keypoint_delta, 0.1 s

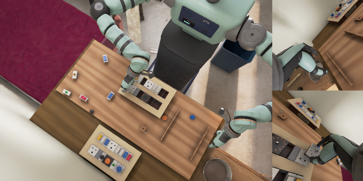R -42 982 265, -1 100 0, -72 0 -69, 26, tips 12 12 104, 13 64 105, 5 38 53. L 352 937 1, 0 100 0, 56 0 83, 36, tips 13 -6 104, 13 -73 105, 5 -37 63. Base. Camera 1107, 0 97 24, 100 0 0

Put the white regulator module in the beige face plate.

R545500475489499490515499507t501514498i501487498m500500500 L500500500498500496503500503t500500500i500500500m499500500 B500500500
